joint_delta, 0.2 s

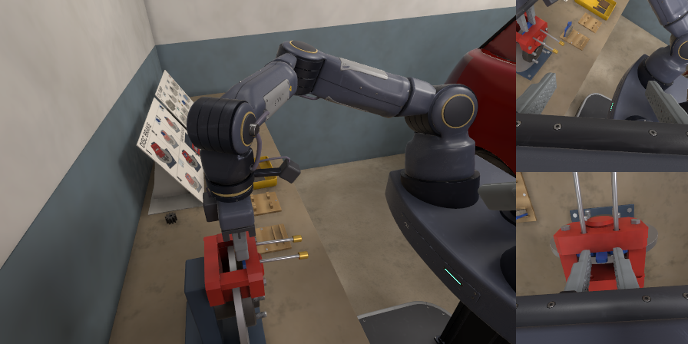R joints 6 67 63 69 110 -92 -123, 552 -23 1024, 0 0 -100, 4 100 0, 26. L joints -26 -18 -25 110 23 81 113, 299 165 1259, 10 -77 -63, -92 -31 24, 110. Torso joints 573. Base. Camera 566 319 1400, -13 -82 -56, -98 20 -7

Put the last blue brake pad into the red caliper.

R493487499491513490554500 B500500500
